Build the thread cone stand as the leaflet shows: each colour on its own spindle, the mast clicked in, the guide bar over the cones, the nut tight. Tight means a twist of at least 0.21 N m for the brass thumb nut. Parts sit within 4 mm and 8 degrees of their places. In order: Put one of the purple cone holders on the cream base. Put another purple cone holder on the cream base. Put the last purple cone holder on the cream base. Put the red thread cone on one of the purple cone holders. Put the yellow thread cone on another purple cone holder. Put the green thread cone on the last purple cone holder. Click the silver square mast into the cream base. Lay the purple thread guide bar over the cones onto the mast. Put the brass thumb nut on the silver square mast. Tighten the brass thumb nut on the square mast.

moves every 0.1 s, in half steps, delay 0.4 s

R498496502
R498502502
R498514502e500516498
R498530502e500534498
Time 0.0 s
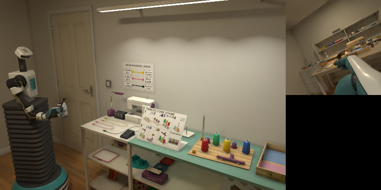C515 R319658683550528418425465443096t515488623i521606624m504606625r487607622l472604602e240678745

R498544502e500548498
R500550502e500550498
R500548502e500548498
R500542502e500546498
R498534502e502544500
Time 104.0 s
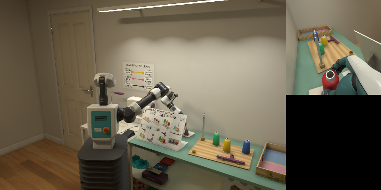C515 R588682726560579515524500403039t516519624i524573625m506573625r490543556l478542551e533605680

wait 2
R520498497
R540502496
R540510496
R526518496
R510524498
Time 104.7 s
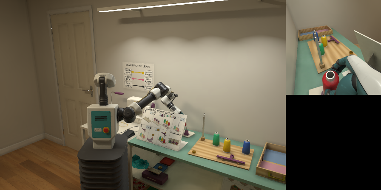C515 R588682726560579515524500403039t515519624i524573625m506573625r490543556l478542551e533605680

R502532498
R498548498
R495560497
R497558496
R498546498t503522495i498489497
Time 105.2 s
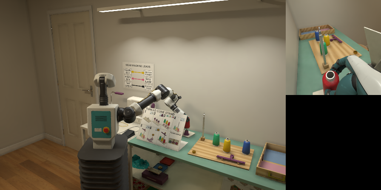C515 R596687726560579515524500403039t515519624i524573625m506573625r490543556l478542551e535610682

R497524496
R495506497
hold
hold
hold
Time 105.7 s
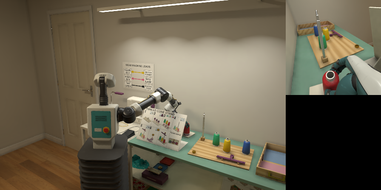C515 R596702726560579515524500403039t515519624i524573625m506573625r490543556l478542551e534617687

Rt500511498i499494499m500495499
Rt499500500i500499500m500499500
Rt500498500i500502500m500502500
Rt500497500i500504500m500504500
Rt500493500i500510500m500510500r500499502l500499501
Rt500492500i500508500r500497503l500500503
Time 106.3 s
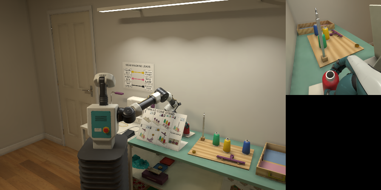C515 R596702726560579515524500403040t516518624i523573625m506573625r490543556l478542551e534617688

Rt500495500r500498506l500499504
Rt500499500r500499504
Rr500500503l501497504
Rm501500500r500500502l501498503
R491486497r500500502l501499503
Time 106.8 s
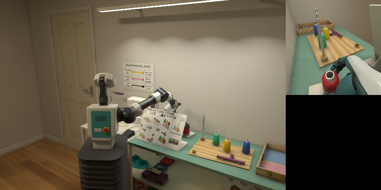C515 R596702726560579515524500403058t516510624i524583625m506583625r490541558l478541553e534617688

R481472495r500500502
R470452491r500500502
R460432488r500500502l500500501
R477416494503496495500
R517410507508490489500
R553410518512486484500
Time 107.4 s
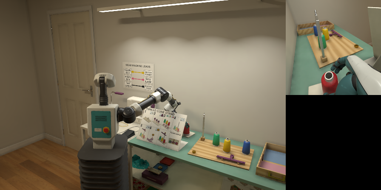C515 R594700726560579515525500403059t515510624i524583625m507584625r490540564l479539559e534615687

R572410519511486480500
R575408514509486478500
R574404508509486478500
R567408501509488478500
R562414494507490479500
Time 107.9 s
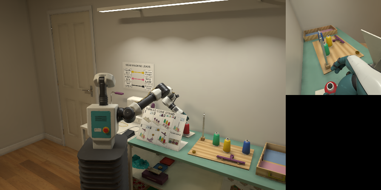C515 R595680727563574523531503405059t515510624i524583625m507583625r490540566l479539560e536606677

R549430492503492483500
R533448493502496488500
R519466495503498491500
hold
hold
